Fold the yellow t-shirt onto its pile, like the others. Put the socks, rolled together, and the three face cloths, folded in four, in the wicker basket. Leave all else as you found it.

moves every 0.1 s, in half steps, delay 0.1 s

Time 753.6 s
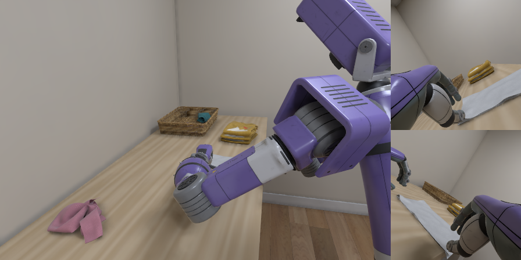C518 R570620496475580555477440576024t515528625i521566625m504566625r487567621e640568494 L512619509515574566489567427022t515472624i521435625m504435625r487434622e498588388

R524486497504484500500t500485500i500515500m500515500r500513500e548492508 L569476465501492503500t500516500i500485500m500484500r500484500e458418498
R526486498504482500500r500510500e562500504 L573480458499490502500m500490500
R529486497504482500500i500504500e570502502 L581486456497490501500i500495500
R529490497505482498500r500503500e570500502 L583492457499490502500
R528494499505480498500e573502496 L585496458499490502500
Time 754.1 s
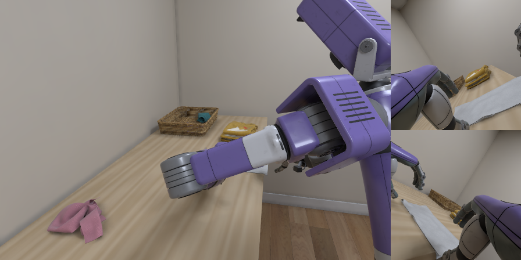C518 R576616495467577554466437570057t515511625i521583625m504583625r487583622e652566496 L530614499508574567494567426057t515489624i521417625m504417625r487416622e490572387

R528496499504480500500e575502493 L585500458499490502500
R530498498504480500500e575500488 L584502459499490502500
R529498497505480498500e575500484 L582504458499490502500
R526498498504482500500e572500480 L581504460502490501500
R523500499504484500500e561498481 L568506467502492501500
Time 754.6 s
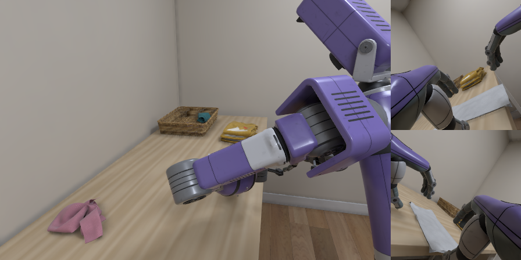C518 R583615495459575551454434559058t515510625i521583625m504583625r487584622e671566494 L551614488500574567500567426058t515490624i521417625m504417625r487416622e493578390

R519502499503488499500e545498484 L549506477499494502500
Re525500491 L527504488499496502500
L509500496
hold
hold
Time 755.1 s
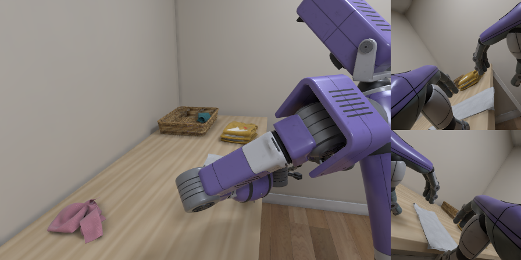C518 R586615494455575549450433555058t515510625i521583625m504583625r487584622e681566491 L560615484497574567503567426058t515490624i521417625m504417625r487416622e498586394

L500500500
B500499501
B500497503
B501494506
B501491509
R502500501 B501488511
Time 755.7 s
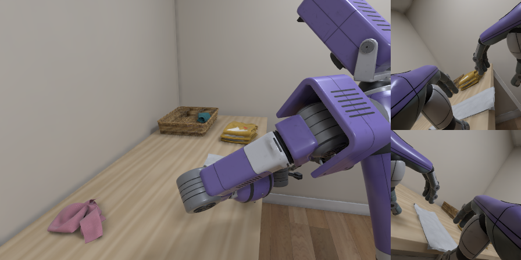C518 R586615495455575549449433555058t515510625i521583625m504583625r487584622e681566492 L560615484496574567504567426058t515490624i521417625m504417625r487416622e499586393

B501486513
B501484516
B502481519
B502478521
B502476523
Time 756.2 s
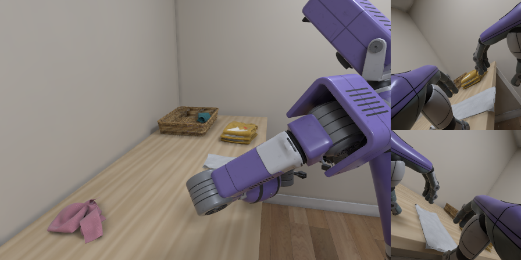C518 R587615497452575546446433552058t515510625i521583625m504583625r487584622e682566499 L562615485493574567508567426058t515490624i521417625m504417625r487416622e505586391

B502474525
B503472527
B503470529
B504468531
B504466533
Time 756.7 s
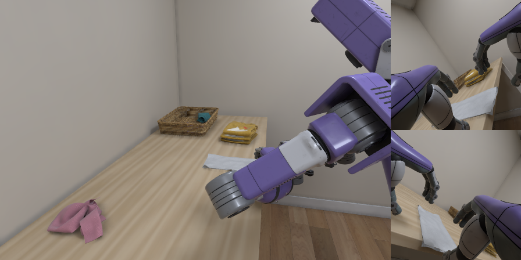C518 R589615501448575542442433546058t515510625i521583625m504583625r487584622e684566511 L565615486486574566515567427058t515490624i521417625m504417625r487416622e517586388

B504465534
B504464535
B504463536
B504462537
B504460539
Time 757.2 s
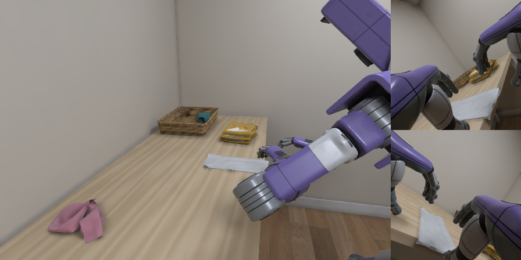C518 R591615506443575535436433538058t515510625i521583625m504583625r487584622e683566528 L569615489478574563524567430058t515490624i521417625m504417625r487416622e534586385

B504459540
B504459540
B505459540
B505458541
B505458541
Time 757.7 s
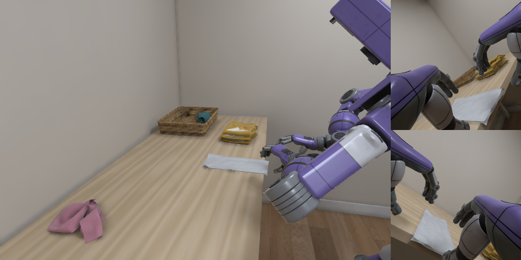C518 R592615512439575526431433529058t515510625i521583625m504583625r487584622e681566547 L573615492469574560534567434058t515490624i521417625m504417625r487416622e553586384

B504459539
B504459540
B504460539
B505459540
B505460539
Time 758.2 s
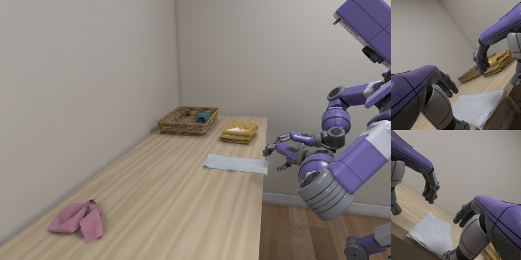C518 R593615519435575517428433519058t515510625i521583625m504583625r487584622e675566566 L577615496461574554543567440058t515490624i521417625m504417625r487416622e572586386

B504461538
B504462536
B504464535
B504466534
B503467532
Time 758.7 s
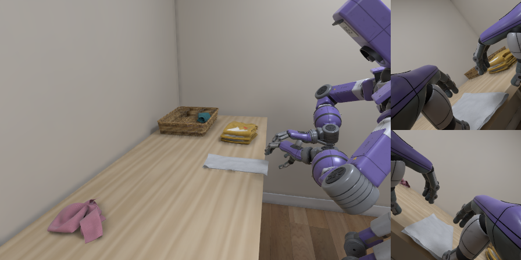C518 R592615525434574508426433509058t515510625i521583625m504583625r487584622e667566583 L580615500454574549551567446058t515490624i521417625m504417625r487416622e590586391

B503468530
B503470529
B503473527
B502475525
B502477523
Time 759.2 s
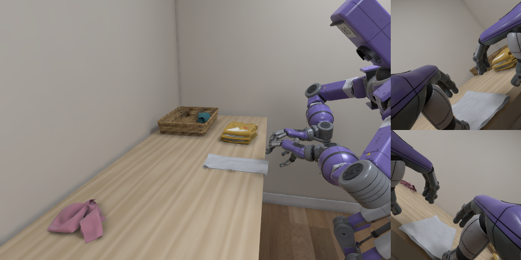C518 R591615530433575501425433501058t515510625i521583625m504583625r487584622e659566596 L581615503449574543556567452058t515490624i521417625m504417625r487416622e604586396

B502479520
B502481518
B502483516
B501486514
B501489510
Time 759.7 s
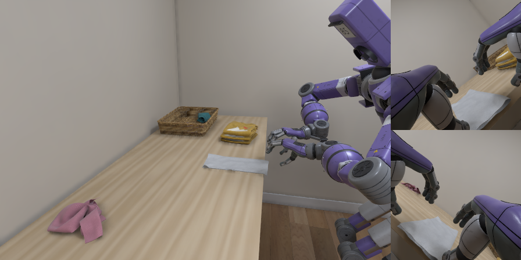C518 R590615533433575496426433496058t515510625i521583625m504583625r487584622e653566603 L582615506446574540559567456058t515490624i521417625m504417625r487416622e612586400

B500492508
B500494506
hold
hold
hold
